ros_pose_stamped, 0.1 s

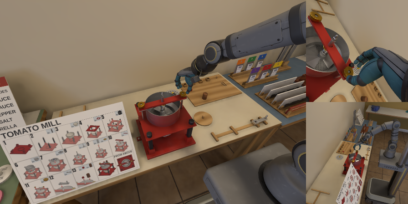R 461 127 1034, -1 0 -100, 95 32 -1, 35, tips 13 17 104, 17 64 105, 3 65 105. Base. Camera 41 370 1409, 71 -18 -68, -30 -95 -6
pose: {position: {x: 0.4605, y: 0.1273, z: 1.0341}, orientation: {x: -0.581, y: -0.814, z: 0.003, w: 0.002}}
gripper: {position: 0.0348}
thumb: {thumb_x: 0.0131, thumb_y: 0.0170, thumb_z: 0.1040}
index: {index_x: 0.0174, index_y: 0.0642, index_z: 0.1051}
middle: {middle_x: 0.0033, middle_y: 0.0645, middle_z: 0.1050}
base: {forward: 0.0000, left: 0.0000, turn_left: 0.000}

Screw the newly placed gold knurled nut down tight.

pose: {position: {x: 0.4621, y: 0.1288, z: 1.0354}, orientation: {x: -0.411, y: -0.912, z: 0.000, w: -0.001}}
gripper: {position: 0.0397}
thumb: {thumb_x: 0.0128, thumb_y: 0.0132, thumb_z: 0.1045}
index: {index_x: 0.0174, index_y: 0.0653, index_z: 0.1054}
middle: {middle_x: 0.0033, middle_y: 0.0652, middle_z: 0.1054}
